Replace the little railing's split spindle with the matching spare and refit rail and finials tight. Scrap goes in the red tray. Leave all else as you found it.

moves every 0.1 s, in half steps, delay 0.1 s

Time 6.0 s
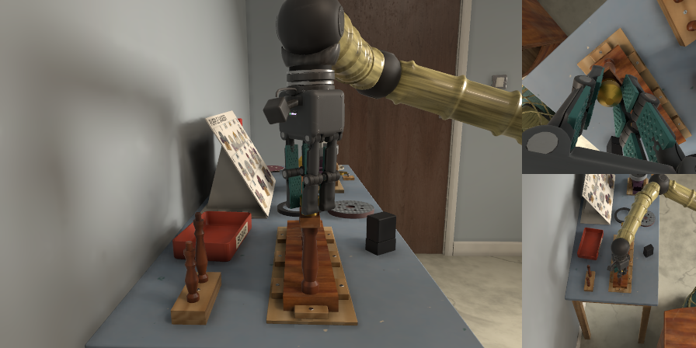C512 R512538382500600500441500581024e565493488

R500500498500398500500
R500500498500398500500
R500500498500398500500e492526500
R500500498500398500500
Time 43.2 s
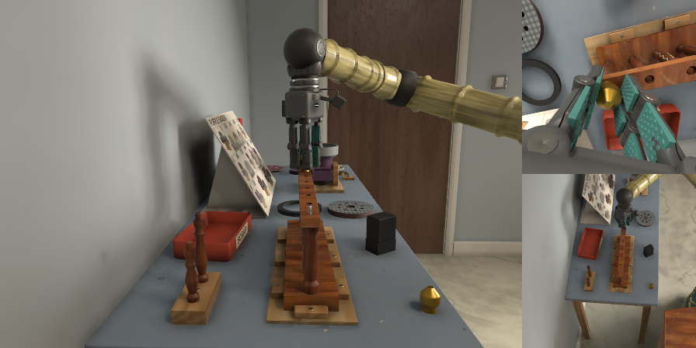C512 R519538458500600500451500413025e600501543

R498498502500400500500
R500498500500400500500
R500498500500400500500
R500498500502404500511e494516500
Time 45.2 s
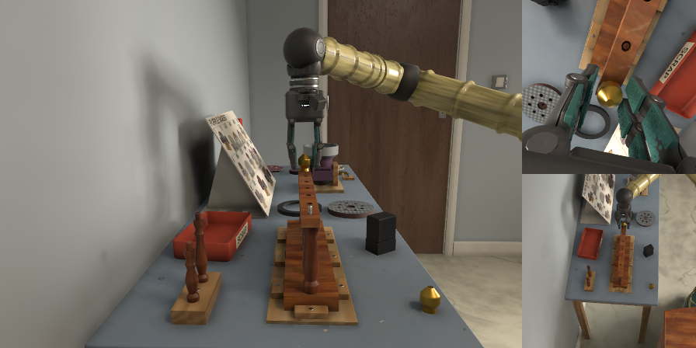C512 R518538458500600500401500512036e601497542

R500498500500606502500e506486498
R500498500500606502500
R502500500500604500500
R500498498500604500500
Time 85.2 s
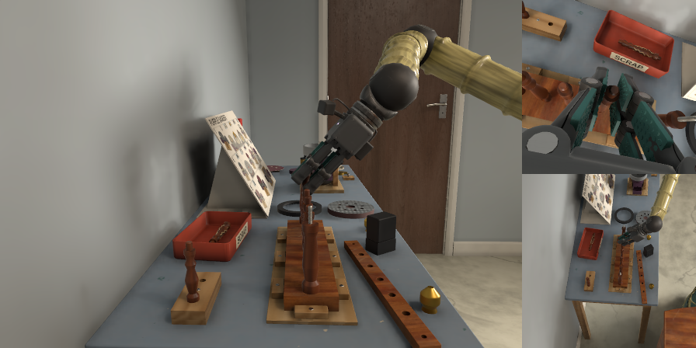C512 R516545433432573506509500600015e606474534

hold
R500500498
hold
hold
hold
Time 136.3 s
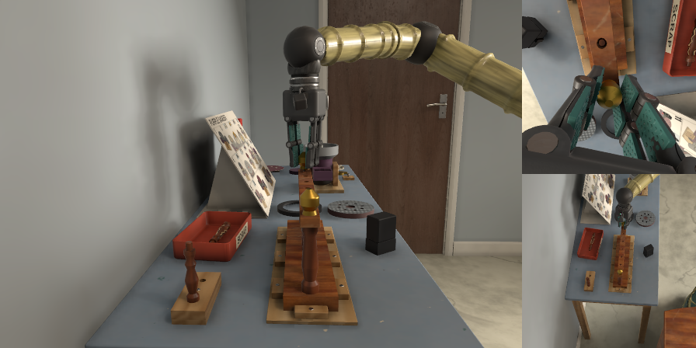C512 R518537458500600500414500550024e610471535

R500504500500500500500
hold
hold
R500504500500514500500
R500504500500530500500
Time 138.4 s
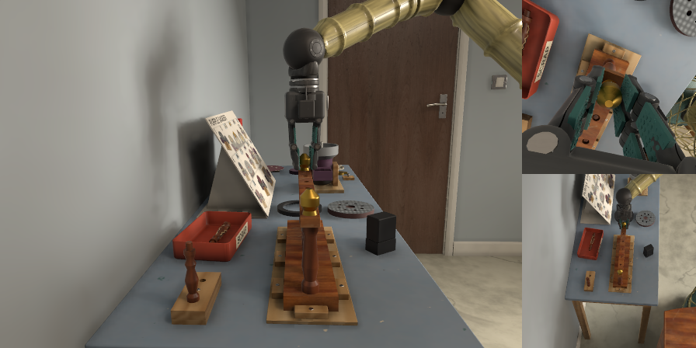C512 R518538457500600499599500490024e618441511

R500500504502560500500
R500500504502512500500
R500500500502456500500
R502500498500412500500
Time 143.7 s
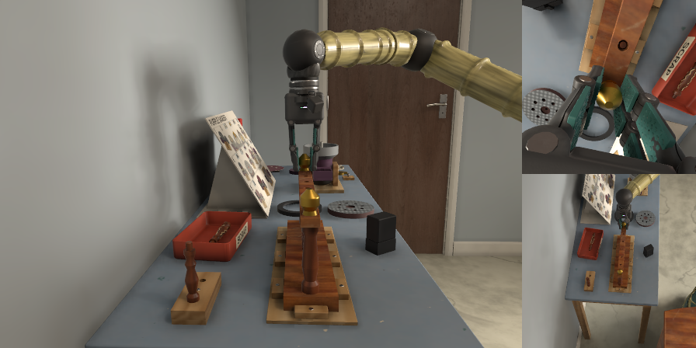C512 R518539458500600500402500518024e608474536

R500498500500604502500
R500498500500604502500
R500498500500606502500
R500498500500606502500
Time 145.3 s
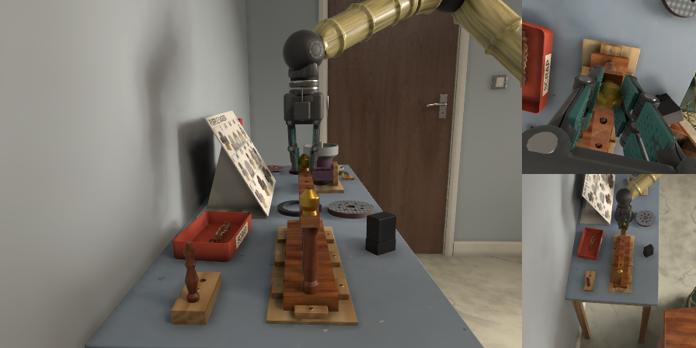C512 R518539457500600499595500469024e618439509

R502496504502508500500
R500500500502450500500
R500502498502408500500
R500502498500392498500
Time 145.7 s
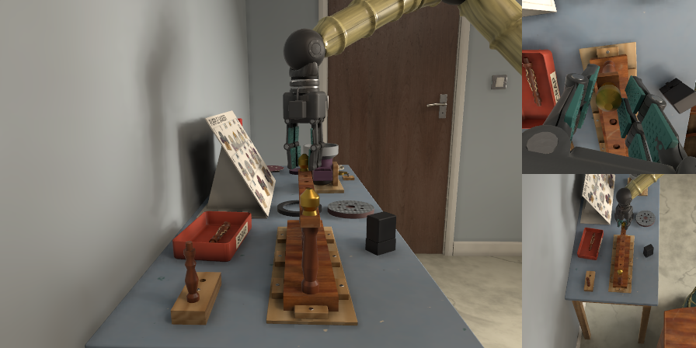C512 R518538457500600500595500469035e618440510

R500500500500390498500
R500500498500390500500
R500500498500390500500
R500500498500390500500
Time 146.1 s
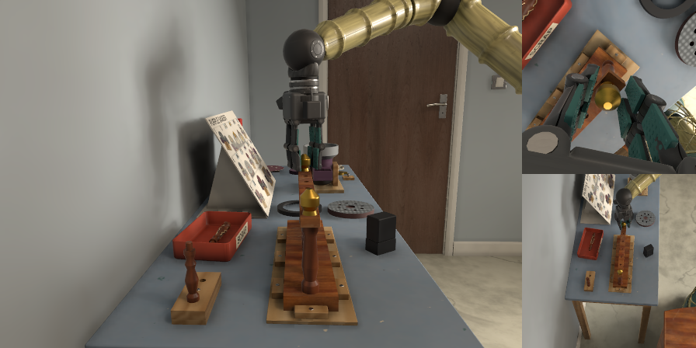C512 R518538457500600500591500541035e616449519

R500502498500392498500
R500500498500392498500
R500500498500390500500
R500500500500392500500
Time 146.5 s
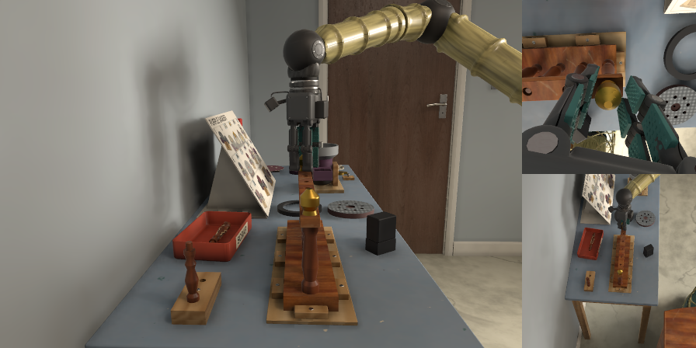C512 R518538457500600500522500598035e613461529

R500500500500394500500
R500500498500396500500
R500500498500394498500
R500500498500396498500
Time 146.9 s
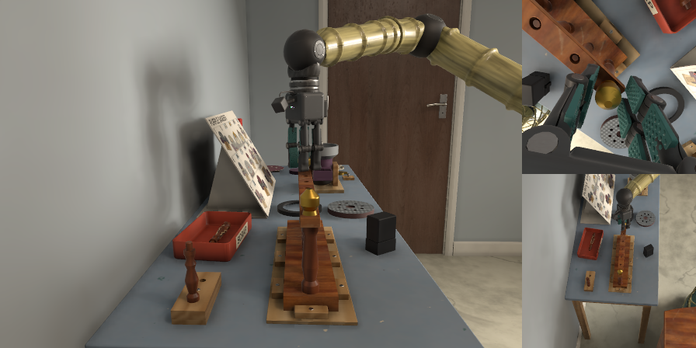C512 R518538458500600500444500583035e610469534

R500500498500396500500
R502500498500396500500
R500500498500396500500
R500502498502396500500
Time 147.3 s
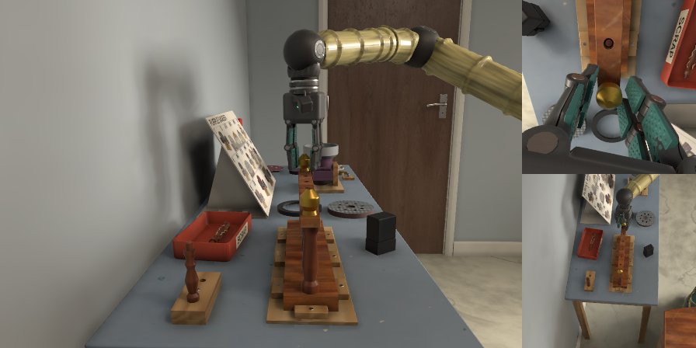C512 R518538457500600500402500519035e608476537

R500500498500394500500
R500498500500396498500
R500500500502396498500
R500500498500394500500
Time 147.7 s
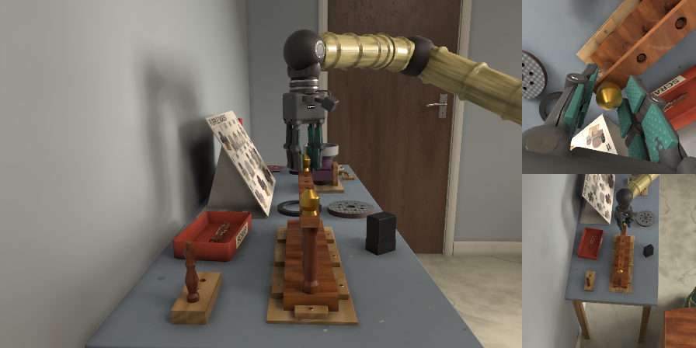C512 R518538458500600500413500451035e607480538

R500500498500394500500
R500500498500396500500e490530508
R500500498500394500500
R500500500500410500484
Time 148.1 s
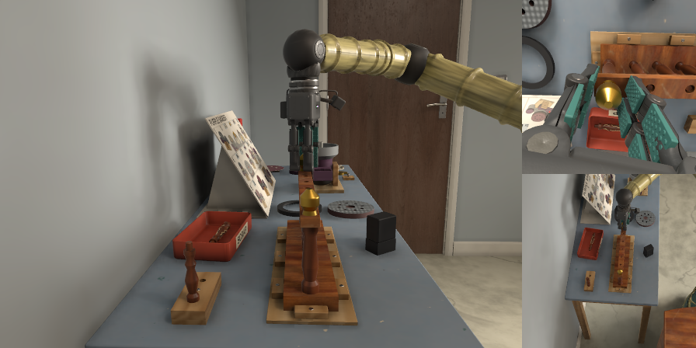C512 R518538457500600500474500403035e605486540

R502500500502452500500
R502500498502486500500
R500498498500498500500
hold
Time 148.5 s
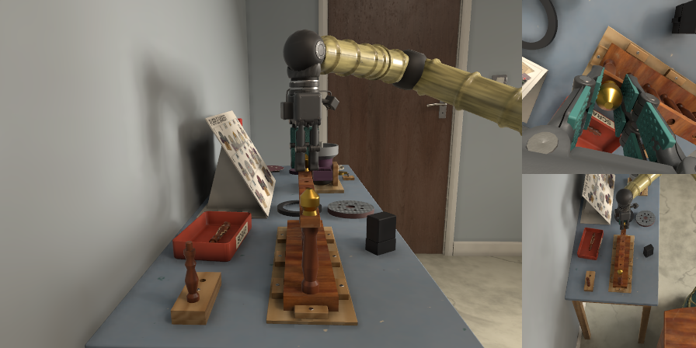C512 R518539458500600500516500401024e604488541

R500498498500500500493
R500498498500500500504
hold
hold
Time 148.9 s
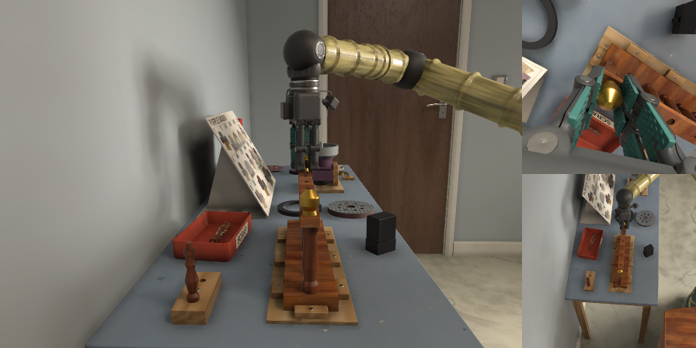C512 R518539458500600500516500401024e604488541

hold
R500498498500544500500
R500500498500590500500
R500500498500604500500
R500500498500604500500
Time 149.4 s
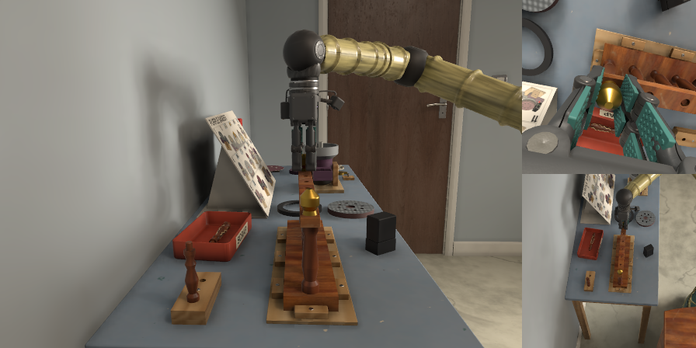C512 R518539458500600500474500404024e605486540

R500500498500604500500
R500500498500604500500
R500500498500604502500e508480494
R500500498500606502500
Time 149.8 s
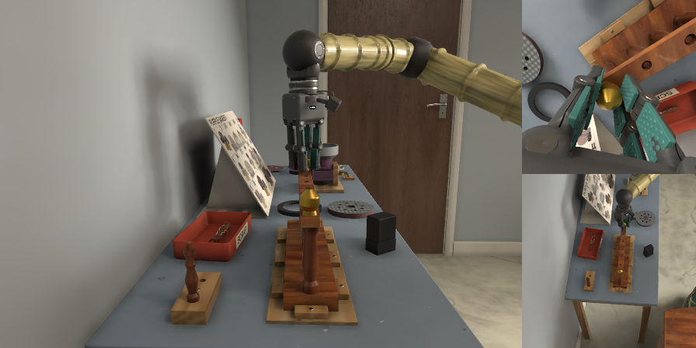C512 R518539458501600500413501451024e606480538

R500500498500606502500
R500500498500606502500
R500500500500604502500
R500500500500604502500
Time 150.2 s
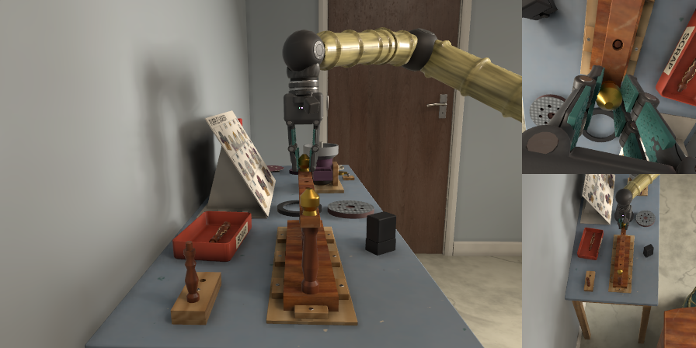C512 R518539457501600500408501538024e609473535

R500500500500604502500
R500500500500606502500
R500500500500606502500
R500500500500604502500
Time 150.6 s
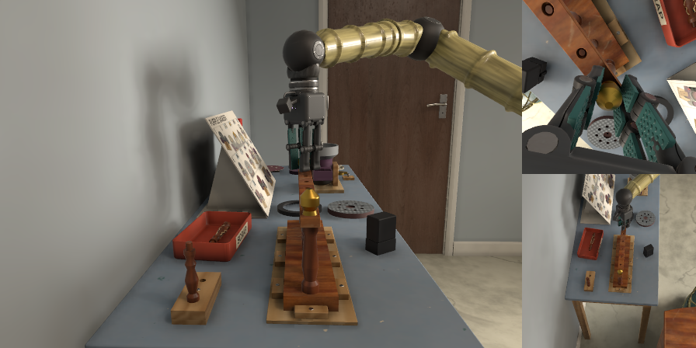C512 R518539457500600499454501589024e610468533

R500498500500604500500
R500498500500608500500e509464478
R500498500502610500500
R500498500502610500500
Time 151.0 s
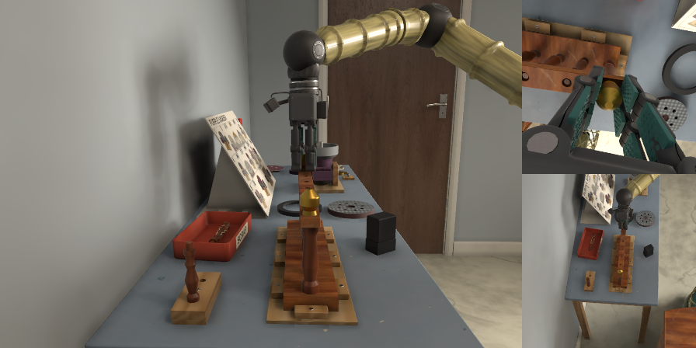C512 R518539457500600499542500591024e613458527

R500498502500610500500
R500498502500610500500
R500498502502610500500
R500498502502610500500
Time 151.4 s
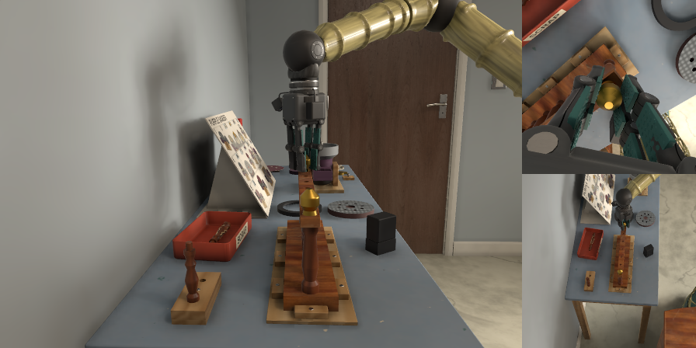C512 R518539457500600499596500530024e616448519

R500498502502610500500
R500498502502612500500
R500498502502596500512
R500498504502554500500
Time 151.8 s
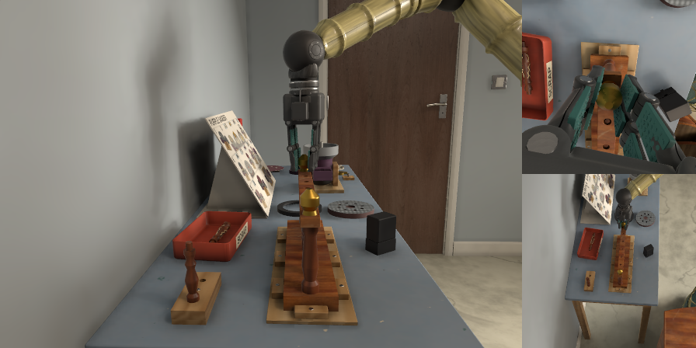C512 R518539457500600499588500452026e619438507

R500498502502502500500
R502500500502444500500
R500500498500404500500
R500500498500392500500
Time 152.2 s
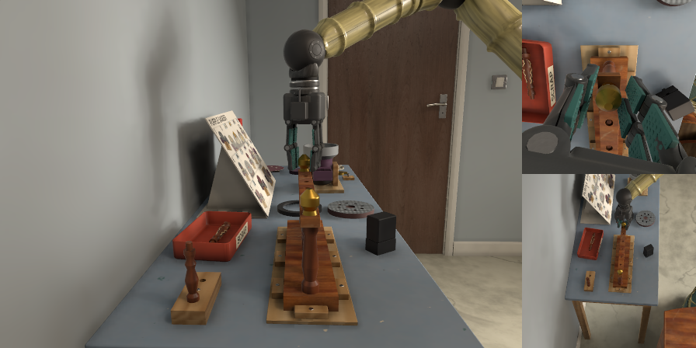C512 R518539457500600500598500482036e618442512

R500500498500390500500
R500500498500390498500
R500500498502390498500
R500502500500392500500
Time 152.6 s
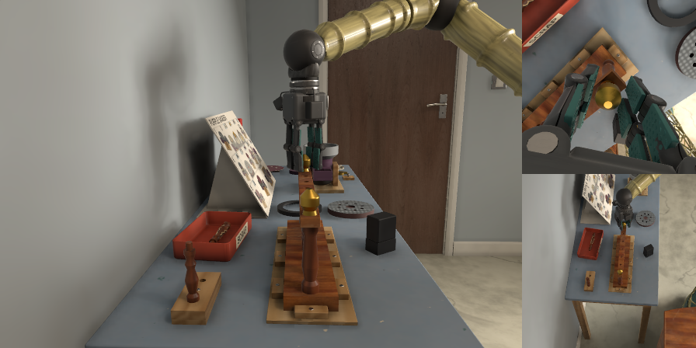C512 R518539457500600500585500553036e616450520

R500500498500392500500
R500500498500390500500
R500500498500390498500
R500500498500392498500
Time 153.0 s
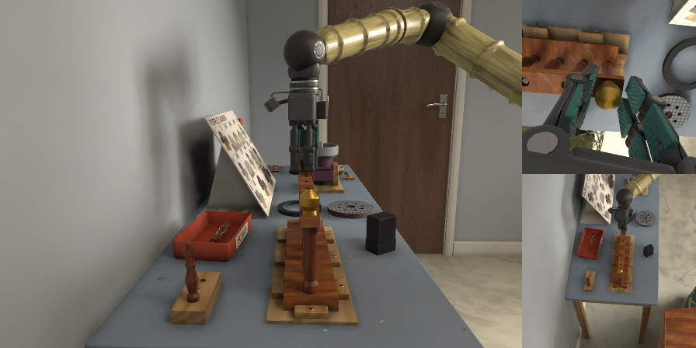C512 R518539457500600500508500600036e612462530

R500500498500396500500
R500500498500396500500
R500500500500396500500
R500502498500396500500
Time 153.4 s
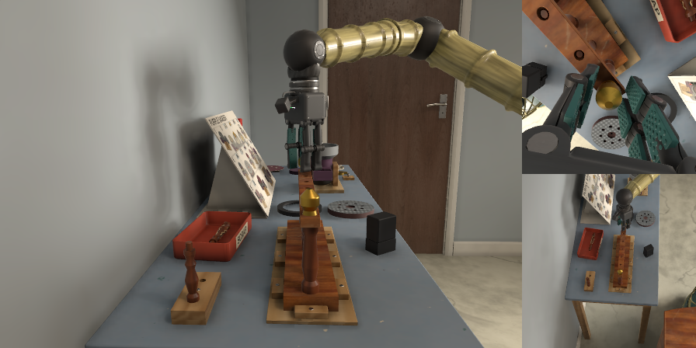C512 R518539458500600500434500575036e610469534

R500500498500396500500
R502500498500394498500
R500500498500394498500
R500500500500396500500
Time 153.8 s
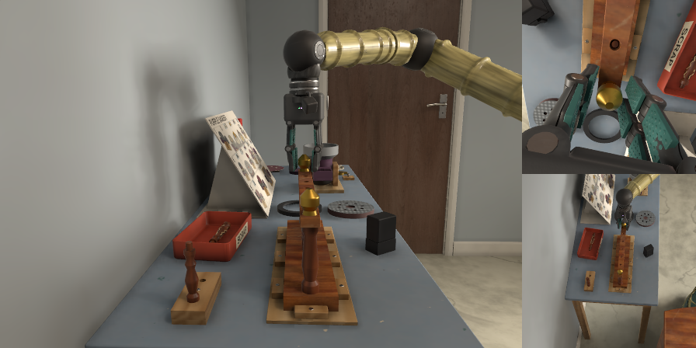C512 R518539457500600500400500505036e608476537

R500500500500396500500e491532512
R500500498502396500500
R500500496502396500500
R500498498500394500500
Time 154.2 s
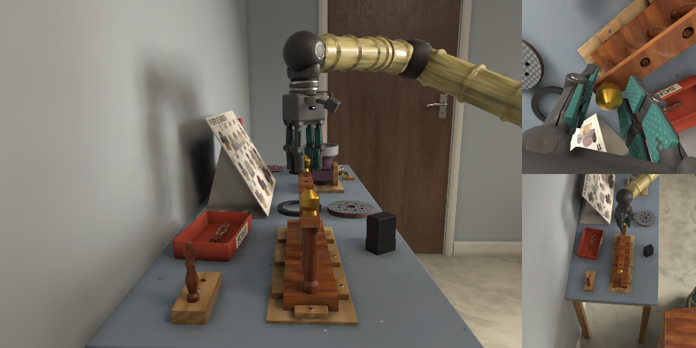C512 R518539457500600500420500440036e606481539

R500500500500396498500
R500500500500396498500
R500500498500396500500
R502500498500396500500
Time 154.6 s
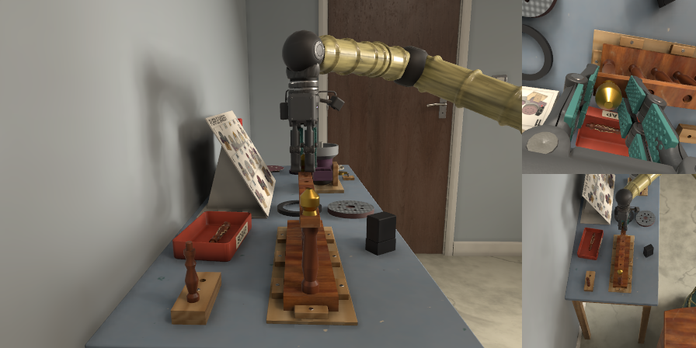C512 R518539458501600500487500401036e605486540

R502500498500396500500e492524506
R500500498500412500479
R500500500500452500500
R500498498502484500500
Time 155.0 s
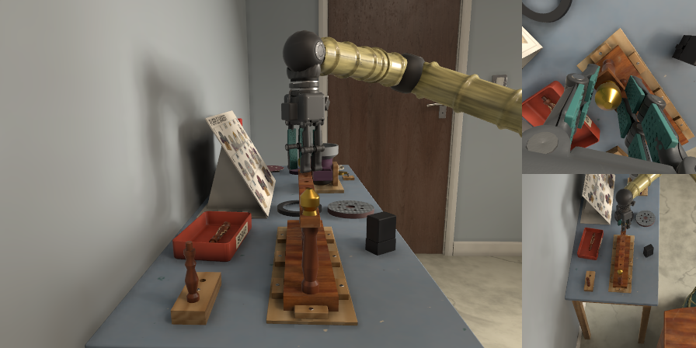C512 R518539458500600500553500415028e603491541

hold
hold
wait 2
R500500498500546500500
R500500498500590502500
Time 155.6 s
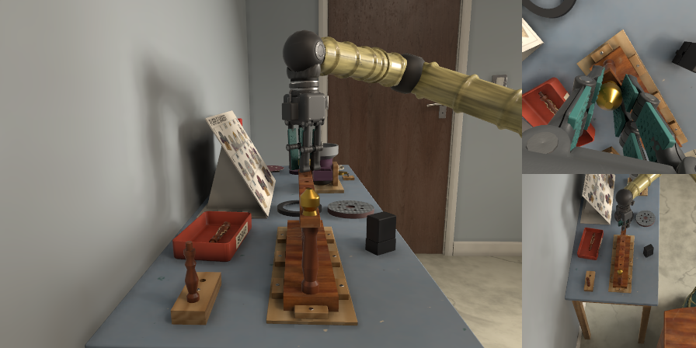C512 R518539458500600500551500414024e603490541

R500500498500602502500
R500500498500602500500e506484496
R500500498500604500500
R500500498500604502500
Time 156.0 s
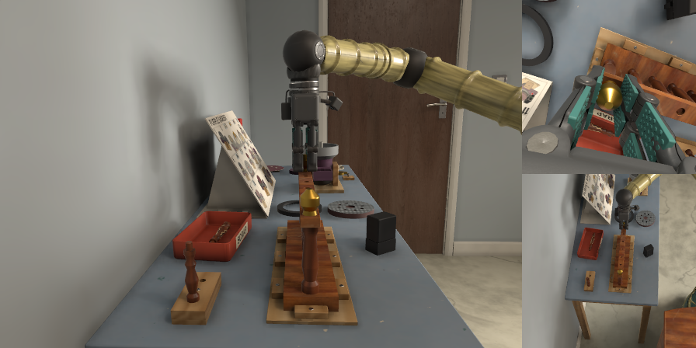C512 R518539458500600500486500401024e604487540

R500500498500604502500
R500500500500604500500
R500500500500604500500
R500500500500604502500
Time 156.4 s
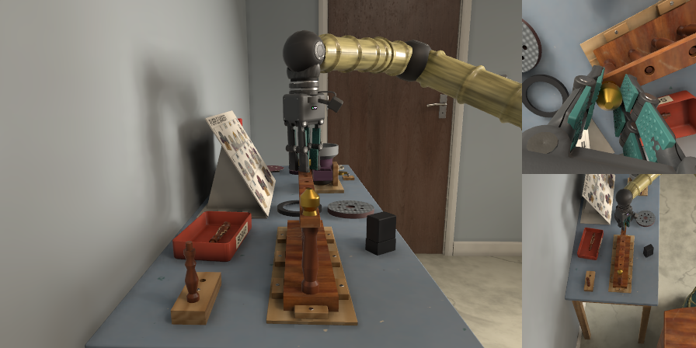C512 R518539457500600500414501448024e606480538

R500500500500604502500e508478494
R500500500500604502500
R500500500500604502500
R500500500500604502500
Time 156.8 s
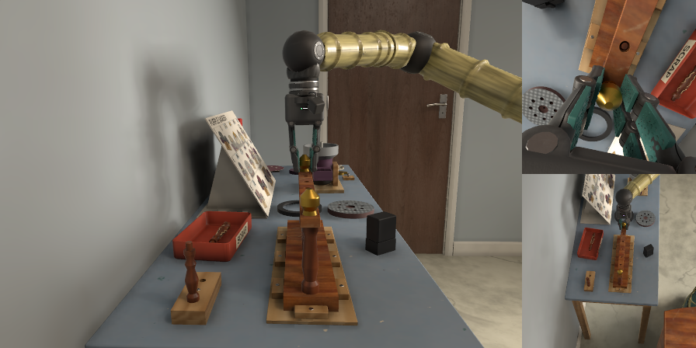C512 R518539457501600500401501515024e608476537

R500500500500604502500
R500500500500604502500
R500500500502604502500
R500500500502604502500
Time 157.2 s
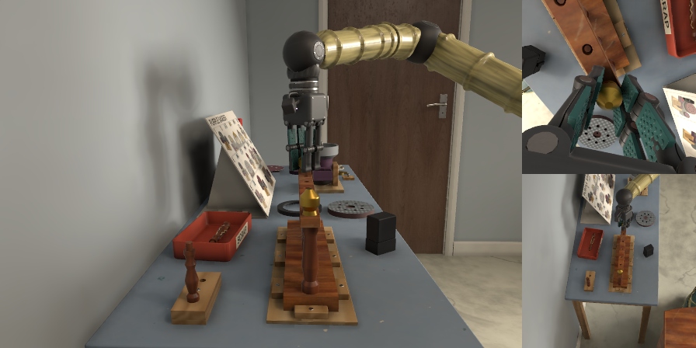C512 R518539457501600499449501586024e610467533

R500500500502606502500
R500500502502608502500
R500500502502608500500
R500500502502608500500e511462473
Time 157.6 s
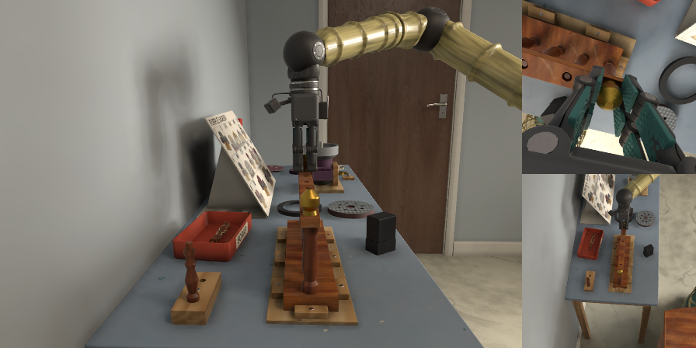C512 R518539457500600499517501598024e612461529

R500500502502602500500
R500498502502576500500
R500498502502550500500
R500498502502540500500
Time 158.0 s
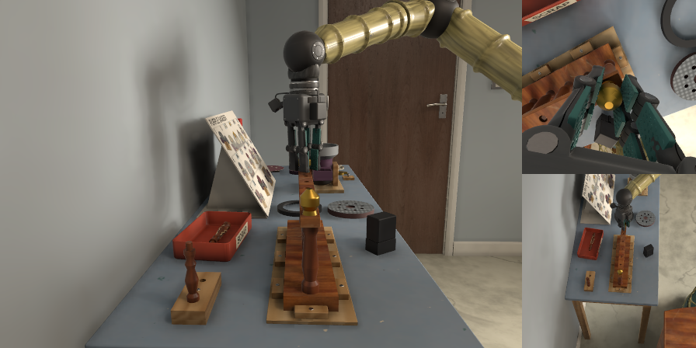C512 R518539457500600500581500559024e615453523

R500498502502538500500
R500498502502538500500
R500498502502538500500
R500498502500538500500
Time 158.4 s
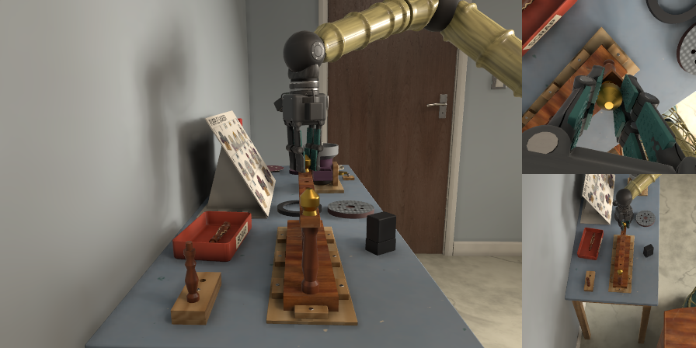C512 R518539457500600500593500537024e615450520

R500498502500536500500
R500500500500496500500
hold
hold
